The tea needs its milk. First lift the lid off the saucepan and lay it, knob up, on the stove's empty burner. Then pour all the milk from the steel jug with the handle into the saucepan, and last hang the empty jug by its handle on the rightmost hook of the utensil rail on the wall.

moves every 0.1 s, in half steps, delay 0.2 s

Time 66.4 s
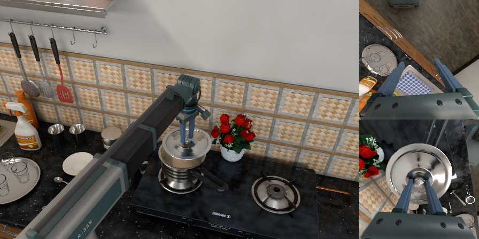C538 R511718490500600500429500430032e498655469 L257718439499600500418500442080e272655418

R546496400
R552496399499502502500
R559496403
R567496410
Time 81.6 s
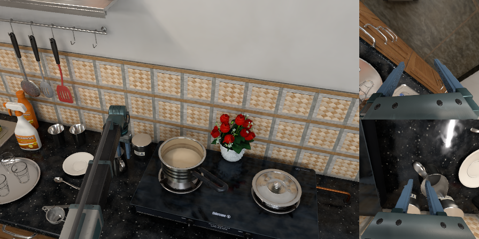C538 R439771525501600500404500528032e438708499 L257771438499600500418500442080e272708418

hold
hold
hold
R500496500
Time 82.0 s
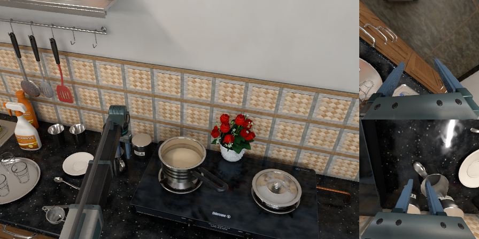C538 R439771525500600500404500528032e438708499 L257771438499600500418500442080e272708418

hold
hold
hold
R501496498507500498500
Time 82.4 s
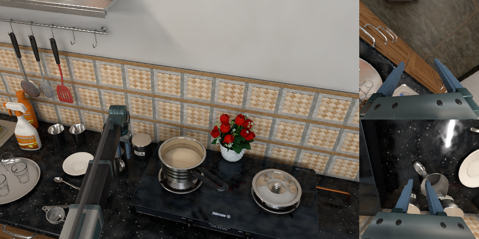C538 R439771525500600500404500528032e438708499 L257771438499600500418500442080e272708418

R501494498517500496500
R501490498525502492500
R503486500532502490500
R503480503536500489500
